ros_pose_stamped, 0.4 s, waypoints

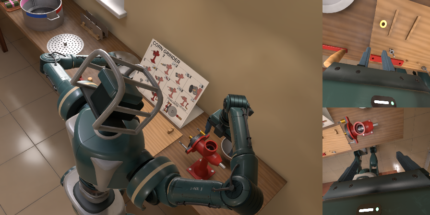R 340 -241 1208, 0 0 -100, 0 -100 0, 110. L 369 467 856, -1 1 -100, 0 -100 -1, 32. Base. Camera -320 -521 2154, 48 43 -76, 74 -66 10
right_pose: {position: {x: 0.3401, y: -0.2408, z: 1.2084}, orientation: {x: 1.000, y: -0.001, z: 0.000, w: 0.000}}
right_gripper: {position: 0.1100}
left_pose: {position: {x: 0.3689, y: 0.4668, z: 0.8556}, orientation: {x: -1.000, y: -0.001, z: 0.004, w: 0.003}}
left_gripper: {position: 0.0320}
base: {forward: 0.0000, left: 0.0000, turn_left: 0.000}

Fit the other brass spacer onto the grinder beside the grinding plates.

right_pose: {position: {x: 0.3402, y: -0.2407, z: 1.2084}, orientation: {x: 1.000, y: -0.001, z: 0.000, w: 0.000}}
left_pose: {position: {x: 0.4294, y: 0.4646, z: 0.8636}, orientation: {x: -1.000, y: -0.002, z: 0.004, w: 0.003}}
base: {forward: -0.0001, left: 0.0000, turn_left: 0.000}
